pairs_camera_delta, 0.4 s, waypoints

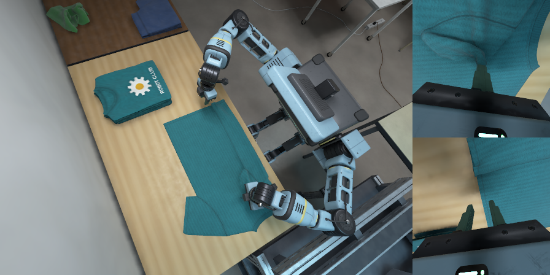R -9 -197 1014, -12 33 94, 46 85 -24, 35. L 195 283 941, -11 33 94, 18 93 -31, 0. Base. Camera 1005, 12 -32 -94

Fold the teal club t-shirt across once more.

L: position x=-9 y=+12 z=+29
